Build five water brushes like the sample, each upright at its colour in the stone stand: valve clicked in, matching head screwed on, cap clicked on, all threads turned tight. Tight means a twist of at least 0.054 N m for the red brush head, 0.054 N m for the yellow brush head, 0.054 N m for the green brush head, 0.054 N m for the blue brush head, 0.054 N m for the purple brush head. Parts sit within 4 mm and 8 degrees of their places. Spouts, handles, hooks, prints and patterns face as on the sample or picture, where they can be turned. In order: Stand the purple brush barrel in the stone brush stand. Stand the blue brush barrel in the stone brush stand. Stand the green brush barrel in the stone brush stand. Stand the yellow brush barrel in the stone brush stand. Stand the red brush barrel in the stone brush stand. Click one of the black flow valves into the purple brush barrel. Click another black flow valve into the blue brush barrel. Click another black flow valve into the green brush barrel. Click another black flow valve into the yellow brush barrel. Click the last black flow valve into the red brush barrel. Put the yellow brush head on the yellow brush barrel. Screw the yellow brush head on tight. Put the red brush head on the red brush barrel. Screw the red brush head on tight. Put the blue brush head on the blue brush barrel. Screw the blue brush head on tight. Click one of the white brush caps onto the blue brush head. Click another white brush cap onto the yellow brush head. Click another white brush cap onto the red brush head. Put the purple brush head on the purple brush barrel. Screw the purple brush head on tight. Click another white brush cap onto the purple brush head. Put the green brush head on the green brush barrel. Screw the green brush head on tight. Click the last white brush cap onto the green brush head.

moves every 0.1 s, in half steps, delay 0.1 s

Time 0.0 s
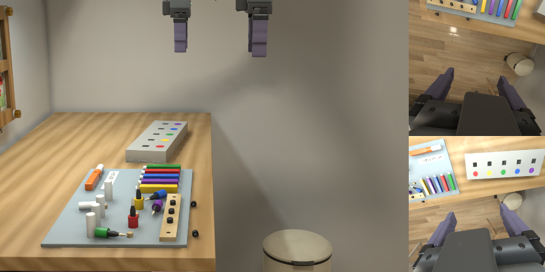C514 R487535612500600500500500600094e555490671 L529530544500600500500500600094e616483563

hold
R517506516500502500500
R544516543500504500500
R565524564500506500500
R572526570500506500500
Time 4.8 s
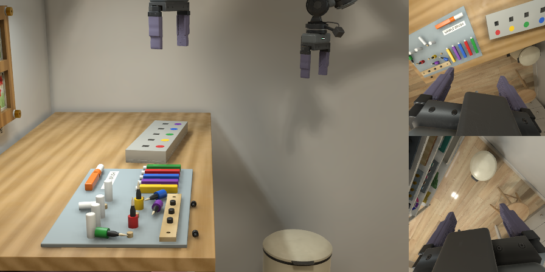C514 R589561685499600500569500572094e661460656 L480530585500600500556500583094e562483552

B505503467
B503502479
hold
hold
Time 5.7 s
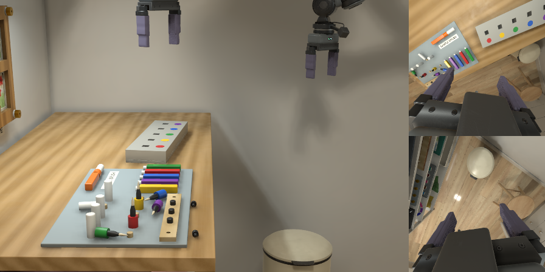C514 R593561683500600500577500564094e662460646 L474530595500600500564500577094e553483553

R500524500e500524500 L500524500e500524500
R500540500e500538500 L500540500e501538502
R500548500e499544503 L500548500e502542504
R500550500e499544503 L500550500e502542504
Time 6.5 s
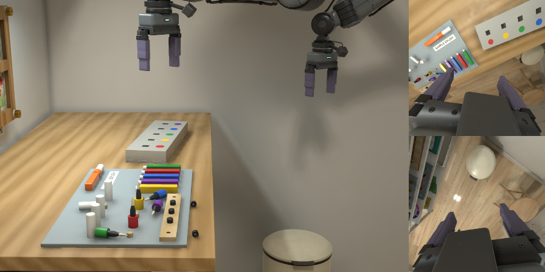C514 R593576683500600500577500564094e662474646 L474544595500600500564500577094e553496554

hold
hold
hold
hold
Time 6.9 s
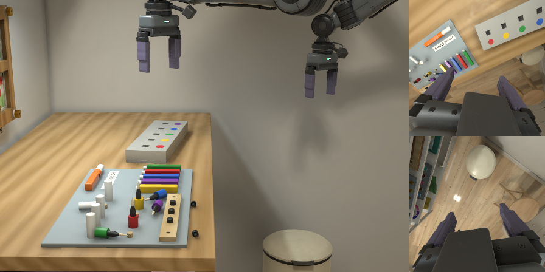C514 R593577683500600500577500564094e662475646 L474545595500600500564500577094e553498553

L497502499498502501500
L489504497497508504500
L478510491493518508500
L465516489489528514500
L453520488485540519500e473494464
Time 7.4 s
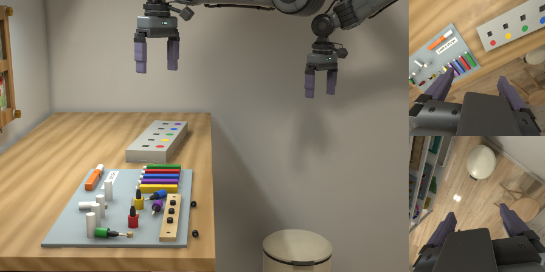C514 R593577683500600500577500564094e662475646 L472546594497600497570504572094e551498551

L445526490484552522500
L438530493482560523500
L437534501482568523500
L440538506482578523500e443478442
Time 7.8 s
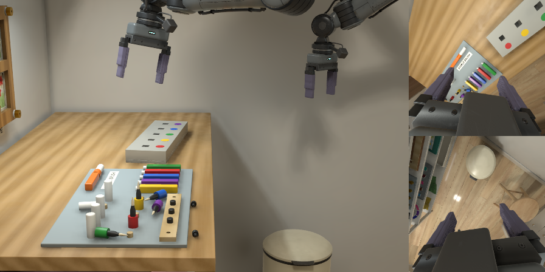C514 R593577683500600500577500564094e662475646 L460552592479597490589524540094e543496542

L455544512484586517500e439472439
L468552512486590512500e433466440
L484558508487592505500e431462445
L506562499489592497500e427456450
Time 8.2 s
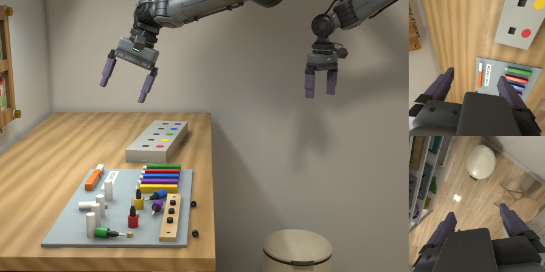C514 R593577683500600500577500564094e662475646 L449562594461592497590537477094e528490528

L525564483489590488500e423450452
L541562461490584480500e424448458
L550554440489578474500e425444464
L556544424488570468500e427444472
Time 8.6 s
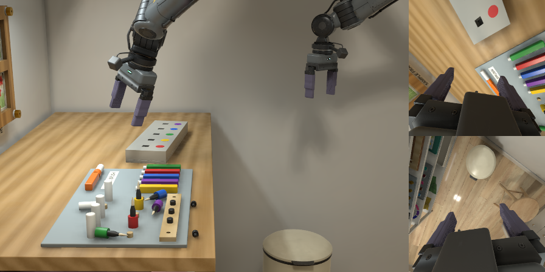C514 R593577683500600500577500564094e662475646 L453575590472595513557527422094e511480518

L554528412489558465500e431446479
L550514405489548465500e435448484
L545502403489540465500e443452489
L536492412491530469500e453458495
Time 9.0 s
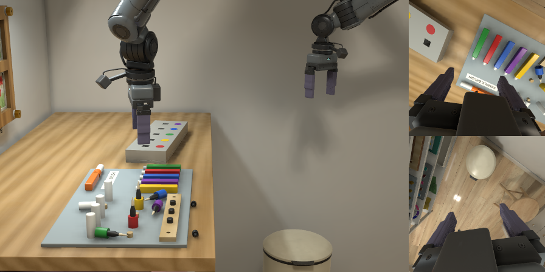C514 R593577683500600500577500564094e662475646 L465582571501599511520510402094e496468513

L527486425491522473500
L520484443492516480500
L511488461494510485500
L507494478
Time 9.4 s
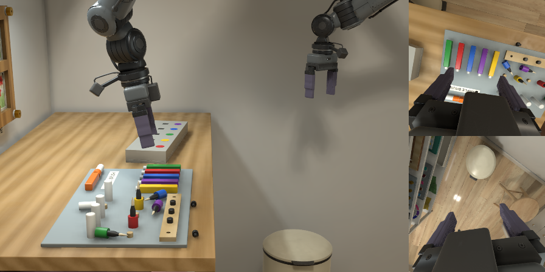C514 R593577683500600500577500564094e662475646 L471580555522597502502501400094e488460512

L504498494499502498500
hold
hold
hold
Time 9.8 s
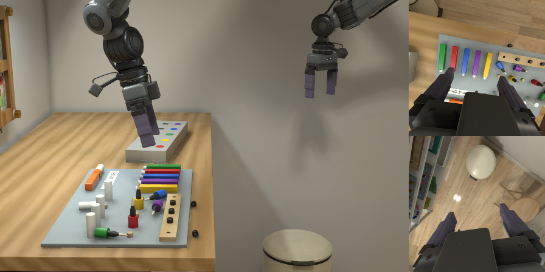C514 R593577683500600500577500564094e662475646 L472579552526597500500500400094e487458512

L498500501499488503460
L498500501500478504460
L498502501499470507460
L497504504498466510500
